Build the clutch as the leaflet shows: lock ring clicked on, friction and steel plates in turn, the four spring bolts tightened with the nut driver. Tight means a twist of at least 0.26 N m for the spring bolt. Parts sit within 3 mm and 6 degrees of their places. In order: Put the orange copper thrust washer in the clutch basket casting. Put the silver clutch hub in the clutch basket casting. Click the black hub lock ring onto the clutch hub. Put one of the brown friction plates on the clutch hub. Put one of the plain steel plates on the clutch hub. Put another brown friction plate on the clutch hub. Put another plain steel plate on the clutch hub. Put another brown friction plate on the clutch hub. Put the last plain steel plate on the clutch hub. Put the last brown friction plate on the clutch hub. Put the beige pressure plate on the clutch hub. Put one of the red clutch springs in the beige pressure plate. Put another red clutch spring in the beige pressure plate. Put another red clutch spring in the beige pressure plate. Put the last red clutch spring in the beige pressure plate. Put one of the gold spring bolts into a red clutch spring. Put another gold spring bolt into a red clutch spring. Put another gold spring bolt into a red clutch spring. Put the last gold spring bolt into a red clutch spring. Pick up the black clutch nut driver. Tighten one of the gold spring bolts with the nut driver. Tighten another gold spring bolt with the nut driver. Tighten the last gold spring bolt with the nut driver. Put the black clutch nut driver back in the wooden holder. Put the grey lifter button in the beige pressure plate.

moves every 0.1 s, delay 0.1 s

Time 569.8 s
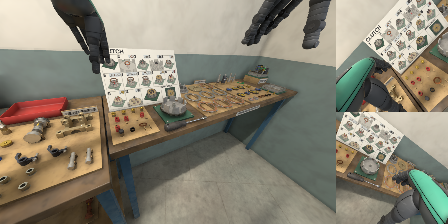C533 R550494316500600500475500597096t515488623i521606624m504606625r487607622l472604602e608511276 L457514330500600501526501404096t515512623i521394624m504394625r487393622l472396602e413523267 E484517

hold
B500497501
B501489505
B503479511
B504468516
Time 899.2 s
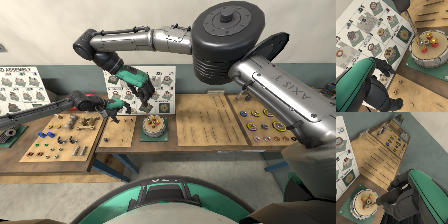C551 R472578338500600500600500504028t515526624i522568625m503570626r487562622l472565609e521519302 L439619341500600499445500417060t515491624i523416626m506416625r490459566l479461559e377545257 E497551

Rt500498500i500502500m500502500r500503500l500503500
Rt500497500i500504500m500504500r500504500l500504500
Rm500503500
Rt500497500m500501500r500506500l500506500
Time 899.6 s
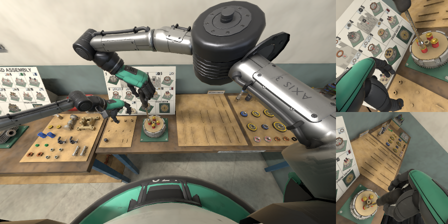C551 R472578338500600500600500504034t515524624i522571626m503573626r487566622l472569609e521519302 L439619341500600499445500417060t515491624i523416626m506416625r490459566l479461559e377545257 E497551

Rm501498500r500506500
R500500499500496500500t500497500i500502500m501500500r500507500l500506500
R500501499499476500500t500494500i500505500m500504500r500507500l500507500e516502508
R500501499499453500500e533504515
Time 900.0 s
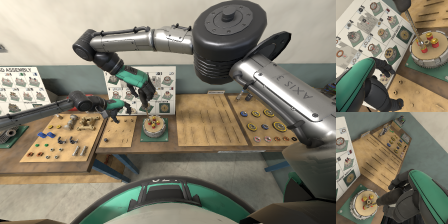C551 R472578338500600500600500510038t514521624i522574626m504573626r487573622l472575609e522519302 L439619341500600499445500417060t515491624i523416626m506416625r490459566l479461559e377545257 E497551

R500500499500442500500e543503516
R500499498500440501500
R500500497500441501500e548484507
R501500497499441500500e551489505
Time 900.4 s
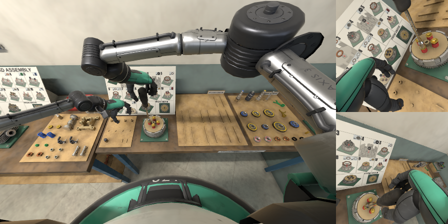C551 R471578337499600500550500587047t514516624i522578626m503578626r487577622l472580609e543517308 L439618341500600500445500417060t515491624i523416626m506416625r490459566l479461559e376545256 E497551

R501501497499440500500
R501501498499440500500
R501501498499440501500e553506496
R501501498499441501500
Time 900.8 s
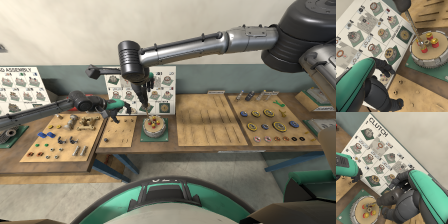C551 R471578336501600500475500597047t514516624i522578626m503578626r487577622l472580609e560517309 L439619341500600500445500417060t515491624i523416626m506416625r490459566l479461559e377545257 E497551

R501500498499446501500
R501500499499452501500e525511495
R501500500498456501500
R501500501498457501500
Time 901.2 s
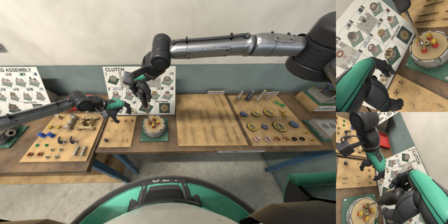C551 R472578336501600501415500552047t514516624i522578626m503578626r487577622l472580609e575521307 L439619341500600500445500417060t515491624i523416626m506416625r490459566l479461559e376545257 E497551

R501500501498457501500
R501500501498454501500e486537505
R501500501498450500500
R502501502499445500500
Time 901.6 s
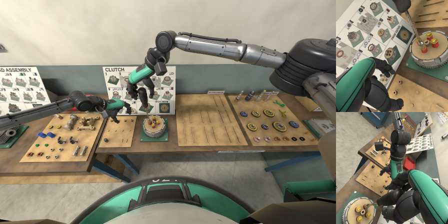C551 R473578336500600500401501489047t514516624i522578626m503578626r487577622l472580609e574531308 L439619341500600500445500417060t515491624i523416626m506416625r490459566l479461559e376545257 E497551

R501500502499442501500
R500499501499440500500t501505501i499495500m501495500r500495500l501495500
R500499500499439499500t501506501m501494500e431490499
R500498500499448499500t500510500i500491500m500491500r500491500l500491500e437482495
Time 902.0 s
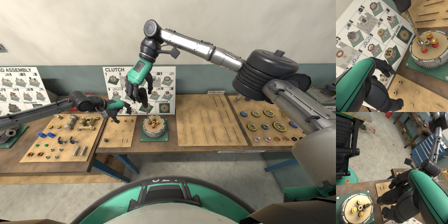C551 R473578337499600501443500418043t515518625i521575626m504575626r487575622l472577609e555538310 L439619341500600499445500417060t515491624i523416626m506416625r490459566l479461559e377545256 E497551

R499498499499472499500t500506500i500494500r500495500l500494500
R500498499500491499500t500506500i500494500m500494500r500495500l500495500
Rt500502499i500498499m500498499r500496500l500496500
Rt501514496i500492498m500496498r500494500l500494500
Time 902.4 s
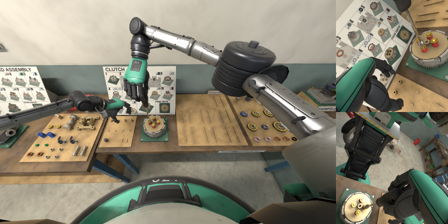C551 R473578337499600500476500403028t515525625i521568626m504567626r487568622l473570609e539533309 L439619341500600500445500417060t515491624i523416626m506416625r490459566l479461559e377545257 E497551

Rt502520494i500490497m500495498
R499500500500510500500i499490497e511497503
R499500499500532500500t502522493i499486497m501493498
R501500499500551499500t502523492i499485496e561502505
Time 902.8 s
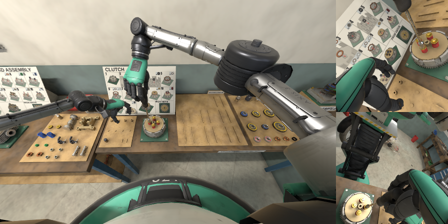C551 R473578337500600500465500406024t515529624i521568625m504567625r487563622l472565609e540532309 L439619341500600500445500417060t515491624i523416626m506416625r490459566l479461559e377545256 E497551

R502501498500560500500t503525491i499484495m501492497
R501501498500560501500m500492497e561493496
R499501498500557501500t503524491i499485495
R498501498501554500500t503521492i499487496m500493497
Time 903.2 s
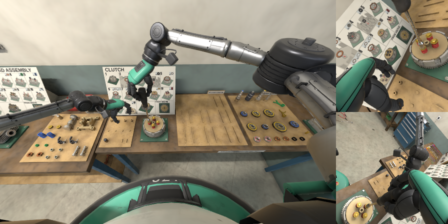C551 R473578337501600500407501463023t515529624i521567625m504566625r487563622l472564609e564532310 L439619341500600500445500417060t515491624i523416626m506416625r490459566l479461559e376545257 E497551

R497501498501549500500t503519494i499488497m501494498e524471492
R498501499500545501500t503518494
R499501500500543501500
R500501500501542500500t502517495i500488497m500494498e497483498
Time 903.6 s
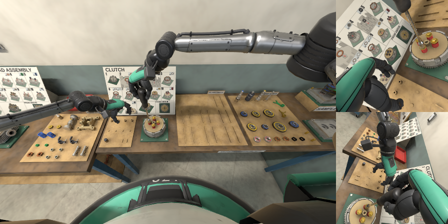C551 R472578336500600499405500531024t515529624i521568625m504567625r487563622l472564609e576521307 L439619341500600499445500417060t515491624i523416626m506416625r490459566l479461559e377545257 E497551

R500501500501542500500e493506503
R499501501501544499500e486511506
R499501501500551499500
R499501501501558499500
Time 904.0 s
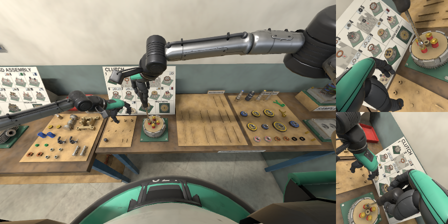C551 R472578336500600499442500582024t515528624i522567625m504566625r487563622l472564609e573519307 L439618341500600499445500417060t515491624i523416626m506416625r490459566l479461559e376545257 E497551

R499500502501561499500t502519494e448496506
R499500501501561499500t503521494i499487496m501492498r500498500l500498500e443495502
R499500501501560498500e441497498
R500500501500560498500
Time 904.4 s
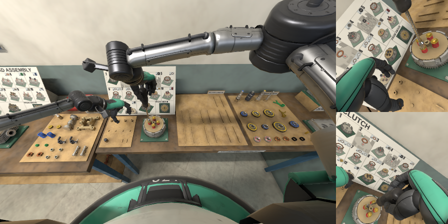C551 R471578337499600500536500593023t515529624i522567625m504566625r487561622l472563609e548517309 L439619341500600499445500417060t515491624i523416626m506416625r490459566l479461559e377545257 E497551

R500499501500561499500t503519494
R501500500500561499500t502518495i498488497m500493498e452514490
R502500500500560499500t502516495i498489497e452497485
R501499500500553499500t502515496m500494498e460489482
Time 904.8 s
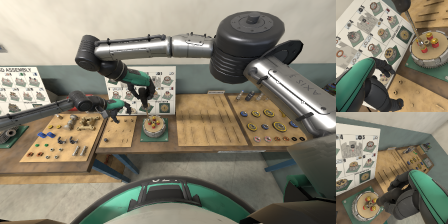C551 R472579338499600500591501541023t515528624i521567625m504566625r487561622l472562609e533522307 L439619341500600499445500417060t515491624i523416626m506416625r490459566l479461559e377545257 E497551

R500498500500531500500t502514496i499490498
R500498499500510500500
Rt502513497e498497499
Rt501512497i500491498m500495498
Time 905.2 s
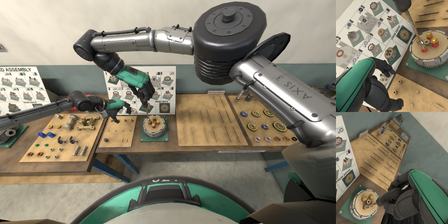C551 R472578337500600500600500503024t515528624i521567626m504566625r487561622l472562609e522519302 L439619341500600499445500417060t515491624i523416626m506416625r490459566l479461559e377545256 E497551

R500499500t501510497i500492498
Rt501507499i500495499m500497499
Rt500502500i499499500m500499500
Rt500499500i499501500m500501500r500501500l500501500
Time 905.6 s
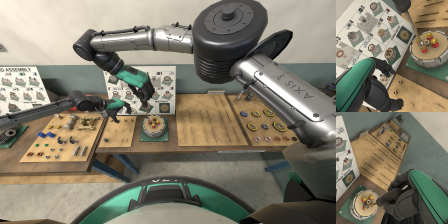C551 R472578338500600500600500504026t515526625i521568626m503566626r487561622l472562609e522518302 L439618341500600500445500417060t515491624i523416626m506416625r490459566l479461559e377545257 E497551

Ri500502500m500502500r500502500l500502500
Rt500499500i500502500m500503500r500503500l500503500
Rt500498500i500503500m500503500r500503500l500503500
Rt500496500i500504500m500504500r500507500l500508500
Ri500502500r500509500l500509500
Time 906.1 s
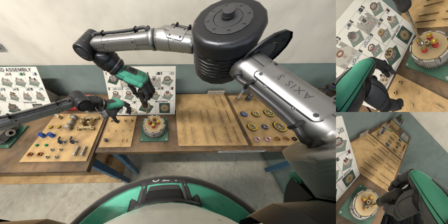C551 R472578338500600500600500504030t515525625i521570626m503569626r487563622l472565609e522518302 L439618341500600499445500417060t515491624i523416626m506416625r490459566l479461559e376545256 E497551

hold
hold
R501500500500493500500t500498500i500502500m501502500r500503500l500503500
R501501499499471500500t500494500i500505500m501505500r500506500l500506500e522503510
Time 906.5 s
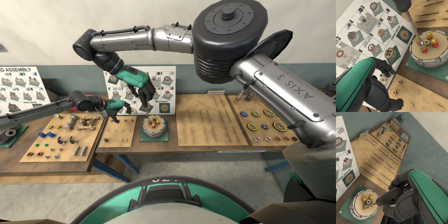C551 R472578338500600500600500505035t515522624i521572626m503572626r487572622l472574609e522518302 L439618341500600499445500417060t515491624i523416626m506416625r490459566l479461559e377545256 E497551

R500501500499450500500e536506516
R499500500500442500500t500496500e543504515
R499499499500441501500
R500500498499440500500e548487507
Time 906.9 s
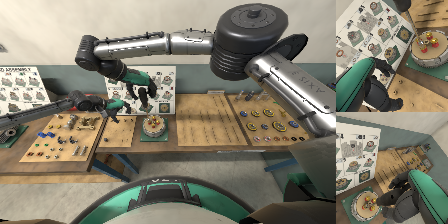C551 R471578338500600500573500569046t515517624i521577626m504577626r487578622l472580609e539519308 L439618341500600500445500417060t515491624i523416626m506416625r490459566l479461559e377545256 E497551

R500499498499440500500
R500500498499440500500
R500501498499440501500
R501501498499440501500
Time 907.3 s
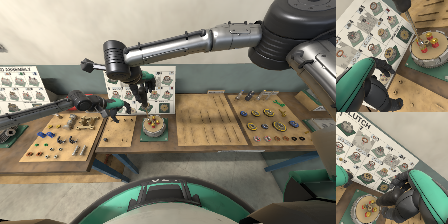C551 R471578337501600500504500600046t515516624i521577626m504577626r487578622l472580609e555516309 L439618341500600500445500417060t515491624i523416626m506416625r490459566l479461559e377545257 E497551

R502501498499442501500e544509494
R501500499499448501500
R500500499498453502500
R500500500498455501500
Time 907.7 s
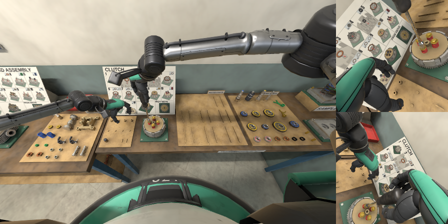C551 R471578336501600501428500569046t515516624i521577626m504577626r487578622l472580609e573520307 L439618341500600500445500417060t515491624i523416626m506416625r490459566l479461559e376545256 E497551

R501500501499457501500
R501500501499457501500
R502500501498454501500e484537505
R502500501498449501500
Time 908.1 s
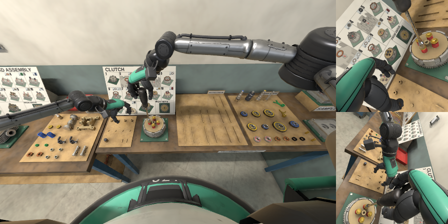C551 R472578336501600501401501512046t515516624i521577626m504577626r487578622l472580609e576528308 L439618341500600500445500417060t515491624i523416626m506416625r490459566l479461559e377545257 E497551

R502500501498445500500
R501499501499441500500
R501499501499439500500t500502500i500498500m500498500r500494500l500495500
R500499501499439500500t501511499i500493499m500497499e430486498
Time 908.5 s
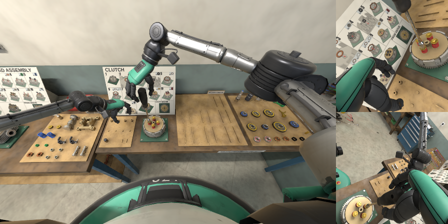C551 R473578337500600501422500438046t515516624i521577626m504577626r487578622l472580609e560538310 L439619341500600499445500417060t515491624i523416626m506416625r490459566l479461559e376545257 E497551

R500498500499453499500t500503500i500496500m500497500r500498500l500498500e442479495
R500498499500477499500t500507500i500493500m500493500r500496500l500495500
R501499500500494499500i500495500m500490500r500495500l500494500
Ri500493500m500495500
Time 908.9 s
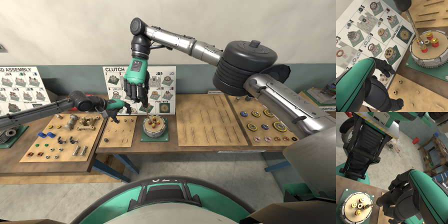C551 R474578337499600500476500403033t515523624i521571626m504572626r487572622l472574609e539532309 L439619341500600499445500417060t515491624i523416626m506416625r490459566l479461559e377545257 E497551

Rt500504500m500495500r500495500l500495500
Rt501513497i500493498m500498499r500494500l500494500
Rt502526491i500487495m500494497
Rt504533487i499483494m500492496
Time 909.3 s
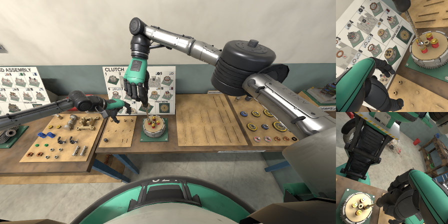C551 R473578337500600500475499403028t515525625i521567626m504567626r487566622l472567609e538532309 L439618341500600499445500417060t515491624i523416626m506416625r490459566l479461559e376545256 E497551

R500500499501513500500t503526491i499486496m500492497
R501500499501536500500t502521493m500491497r500498500l500498500e546500507
R502500499500554500500t502523492i499484495m500490497
R501501498500561500500t502524492i499483495
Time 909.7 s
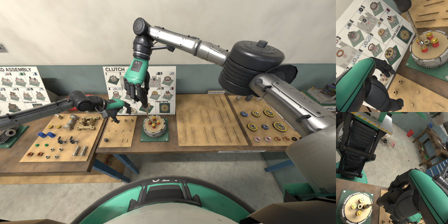C551 R473578337500600501454501411025t515528624i521568625m504569625r487563622l472564609e547533310 L439619341500600499445500417060t515491624i523416626m506416625r490459566l479461559e377545257 E497551

R499501498500560500500t502525491e560493494
R498501498500556501500
R498501498501553501500t502522493i500485496
R498501499501548500500t501521493m501491497e522470492
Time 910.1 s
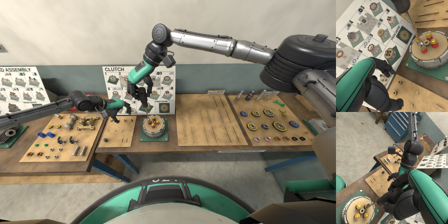C551 R472578336501600500401501486025t515528624i520567625m503568625r487561622l472563609e573527308 L439618341500600499445500417060t515491624i523416626m506416625r490459566l479461559e376545257 E497551

R499501499500544500500t501520494i500486496m501492498
R499501500500542500500t501518495i500487497
R500501500501542500500i499488497e496487499
R499501500501542500500t501517495m500493498e492509504
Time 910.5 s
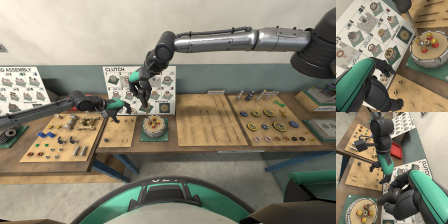C551 R472578336500600499409501541025t515527624i521567625m504568625r487561622l472563609e575517306 L439618341500600500445500417060t515491624i523416626m506416625r490459566l479461559e376545257 E497551

R499501500501545500500t501517495i499490497
R499501501501553499500t501516495m500494498
R499501502501559499500
R499501502501561499500t502517495
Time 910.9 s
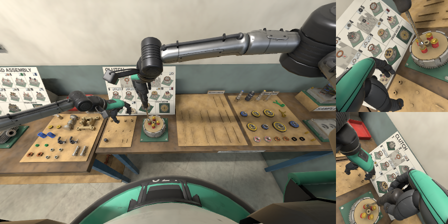C551 R471578336499600499455500589026t515527624i521566625m504568625r487561622l472563609e568518308 L439619341500600499445500417060t515491624i523416626m506416625r490459566l479461559e376545257 E497551

R499500501501560498500t502522494i499488497m501493498e443496501
R500500501501560498500t503525492i499486496m501492497
R500500501501561499500
R501499500500561499500t503523492
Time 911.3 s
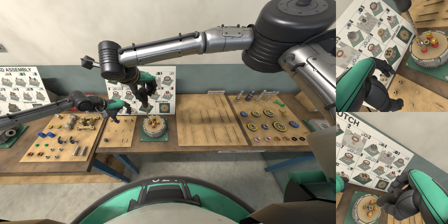C551 R471578337499600500540500592025t515527624i521567626m504568625r487561622l472563609e547518309 L439619341500600499445500417060t515491624i523416626m506416625r490459566l479461559e377545257 E497551

R501500500499561499500t502522493i500487496e452507488
R501500500500560499500t502521493e453492483
R501498500501549499500t502520494e463487483
R500498500500526500500t502519495i499488497m500492498
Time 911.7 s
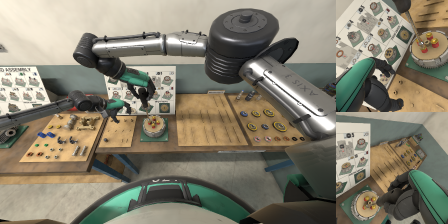C551 R472579338500600500597500526025t515527624i521567625m504568625r487561622l472563609e527520304 L439618341500600499445500417060t515491624i523416626m506416625r490459566l479461559e377545256 E497551

Rt502518495
R501499500500500500500t502516496i499490498m500493498
Rt501511497i499493498m500495498
R500499499t501506499i500496499m500497499
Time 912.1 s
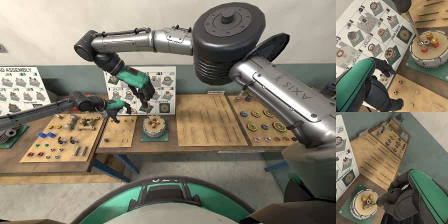C551 R472579338500600500600500503026t515527624i521567626m504568626r487561622l472563609e522519302 L439619341500600499445500417060t515491624i523416626m506416625r490459566l479461559e377545257 E497551

Rt500501500i500499500m500499500
Rt500499500i500501500m500501500r500501500l500501500
Ri500502500m500502500r500502500l500502500
Rt500499500i500502500m500503500r500503500l500503500
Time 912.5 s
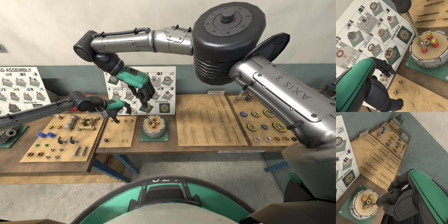C551 R472579338500600500600500504029t515524625i521568626m504569626r487562622l472563609e522519302 L439619341500600499445500417060t515491624i523416626m506416625r490459566l479461559e377545257 E497551

Rt500498500i500503500m500503500r500504500l500504500
Rt500496500i500503500m500503500r500508500l500508500
Rt500497500m500501500r500508500l500509500
Rt500499500
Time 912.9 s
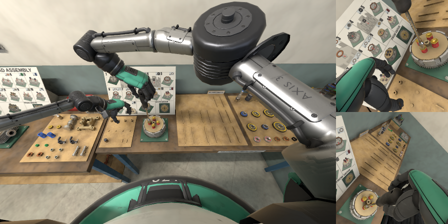C551 R472579338500600500600500504034t515523625i521571626m504572626r487566622l472568609e522519302 L439619341500600499445500417060t515491624i523416626m506416625r490459566l479461559e377545257 E497551

hold
R501500500500489500500t500497500i500504500m500503500r500505500l500504500
R500501499499466500500t500495500i500505500m500505500r500506500l501506500e523504511
R500501499499448500500e538503515
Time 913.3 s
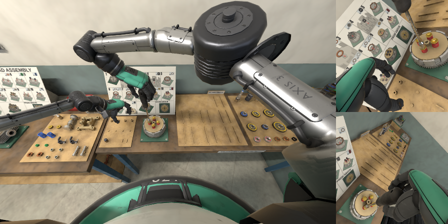C551 R472579338500600500600500509037t515521625i521572626m504573626r487573622l472575609e523519302 L439619341500600499445500417060t515491624i523416626m506416625r490459566l479461559e377545257 E497551

R500500498500441500500e544503515
R500499498500440500500e546490510
R499500498499440501500
R500500498499440500500
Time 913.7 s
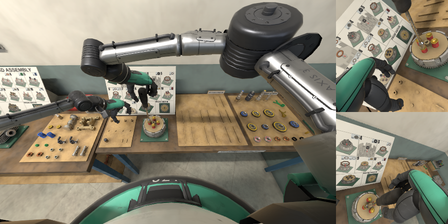C551 R471579337500600500561500579045t514517625i521577626m504577626r487578622l473580609e540518308 L439619341500600500445500417060t515491624i523416626m506416625r490459566l479461559e376545256 E497551

R500500497499440500500
R501501497499440501500
R501501498498440501500e552507495
R502500499499443501500
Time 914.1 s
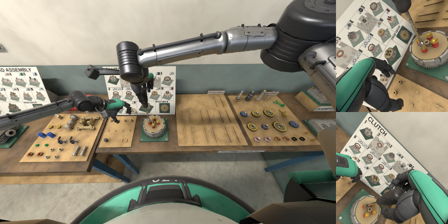C551 R471579336501600500466500594045t514517625i521577626m504577626r487578622l473580609e567518308 L439619341500600500445500417060t515491624i523416626m506416625r490459566l479461559e377545257 E497551

R501500499499449501500
R500500500499454501500
R500500501498456501500
R501500501498457501500
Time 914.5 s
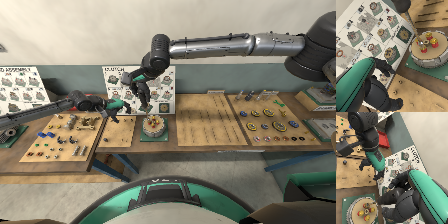C551 R472578336501600501416501554045t514517625i521577626m504577626r487578622l473580609e575522307 L439619341500600500445500417060t515491624i523416626m506416625r490459566l479461559e376545257 E497551

R501500501498457501500
R501500501498453501500e483535505
R502500501498448501500
R502501501499443501500
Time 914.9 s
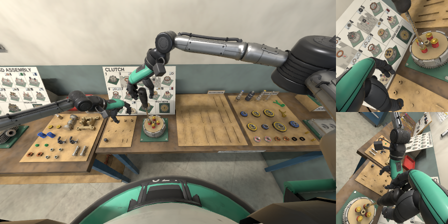C551 R473578336501600500402501482046t514517625i521577626m504577626r487578622l473580609e570536309 L439618341500600500445500417060t515491624i523416626m506416625r490459566l479461559e376545257 E497551

R501499502499441500500t501503500i500497500m500498500r500499500l500499500
R500499502499440500500t501504499i500497499m500498499r500495500l500494500
R499499501499440500500t501514498i500493499m500496499r500492500l500492500e429484497
R499498500499457499500t500503500i500496500m500496500r500497500l500498500
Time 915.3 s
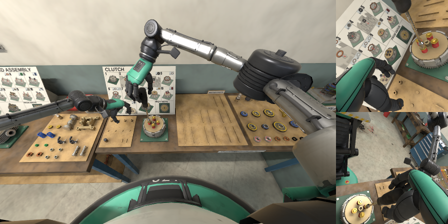C551 R473578337499600500440500420042t515519624i521575626m504576626r487576622l473579609e552537310 L439618341500600499445500417060t515491624i523416626m506416625r490459566l479461559e376545256 E497551

R500497500500481499500t500503500i500496500m500491500r500495500l500495500
Rt500500501i500496500m500495500r500494500l500495500
Ri500495500m500494500r500494500l500495500
Rt500503500i500495500l500496500
